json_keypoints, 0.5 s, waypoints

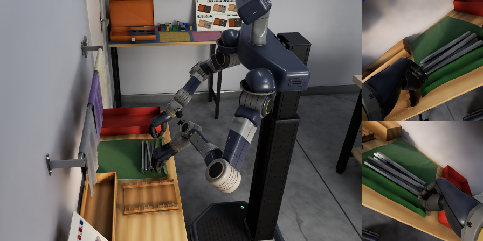R 419 -124 35, 3 9 -100, 100 -1 3, 0, tips 12 50 121, 21 51 125, 3 54 125, -13 56 121, -27 57 110. L 421 85 36, 4 -9 -100, -100 0 -4, 0, tips 13 -51 120, 21 -49 124, 3 -54 125, -13 -56 122, -27 -58 109. Base. Camera 492 1303 1057, -11 -83 -54, -99 12 1
{"right": {"points": [415.0, -135.3, 154.8, 408.9, -124.2, 35.1, 428.9, -124.3, 35.7], "thumb": [12.4, 49.7, 120.7], "index": [21.2, 51.4, 124.6], "middle": [3.4, 53.5, 124.9], "ring": [-12.5, 55.7, 121.1], "little": [-27.2, 56.9, 109.6]}, "left": {"points": [416.1, 95.2, 155.4, 410.6, 84.6, 35.6, 430.6, 84.6, 36.4], "thumb": [12.7, -51.2, 120.5], "index": [21.4, -49.0, 123.9], "middle": [3.4, -53.9, 125.0], "ring": [-12.5, -55.8, 121.5], "little": [-27.2, -57.6, 109.3]}, "base": [0.0, 0.0, 0.000]}

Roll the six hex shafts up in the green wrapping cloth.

{"right": {"points": [409.4, -125.6, 144.6, 401.5, -109.0, 25.4, 425.9, -109.2, 26.3], "thumb": [14.9, 37.5, 124.3], "index": [21.0, 56.0, 125.7], "middle": [3.6, 56.2, 125.5], "ring": [-12.6, 57.3, 121.2], "little": [-27.6, 59.4, 109.5]}, "left": {"points": [410.8, 85.7, 145.1, 403.4, 69.1, 25.9, 427.7, 69.1, 26.9], "thumb": [14.7, -37.7, 124.7], "index": [21.2, -56.1, 125.8], "middle": [3.4, -56.5, 125.4], "ring": [-12.5, -57.4, 121.5], "little": [-27.3, -59.3, 109.0]}, "base": [-0.2, 0.2, 0.000]}
